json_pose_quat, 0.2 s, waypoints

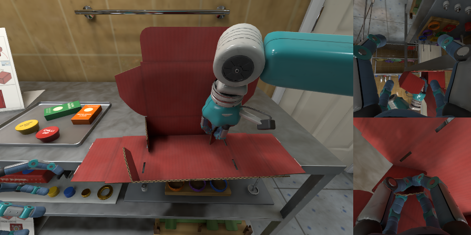R 466 -105 807, 32 -6 -95, -6 99 -8, 0, tips 0 -5 122, 6 0 122, 0 9 123, -8 0 122. L 311 269 759, 18 -73 -66, 59 62 -52, 100, tips 0 57 124, 57 0 123, 0 -57 123, -56 0 123. Base. Head 0 34. Camera 162 0 1057, 83 0 -56, 0 -100 0
{"right": {"position": [0.466, -0.105, 0.807], "rotation": [0.160, -0.039, 0.986, -0.036], "gripper": 0.000, "thumb": [0.000, -0.005, 0.122], "index": [0.006, 0.000, 0.122], "middle": [0.000, 0.009, 0.123], "ring": [-0.008, 0.000, 0.122]}, "left": {"position": [0.311, 0.269, 0.759], "rotation": [0.204, 0.252, 0.877, -0.355], "gripper": 0.100, "thumb": [0.000, 0.057, 0.124], "index": [0.057, 0.000, 0.123], "middle": [0.000, -0.057, 0.123], "ring": [-0.056, 0.000, 0.123]}, "base": [0.000, 0.000, 0.000], "head": [-0.001, 0.600]}

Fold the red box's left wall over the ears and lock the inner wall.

{"right": {"position": [0.464, -0.107, 0.787], "rotation": [0.150, -0.039, 0.987, -0.033], "thumb": [0.000, 0.021, 0.101], "index": [-0.028, 0.000, 0.088], "middle": [0.000, -0.027, 0.089], "ring": [0.026, 0.000, 0.091]}, "left": {"position": [0.311, 0.269, 0.719], "rotation": [0.196, 0.256, 0.879, -0.352], "gripper": 0.102, "middle": [0.000, -0.057, 0.122], "ring": [-0.057, 0.000, 0.124]}, "base": [0.000, 0.000, 0.001], "head": [-0.004, 0.599]}
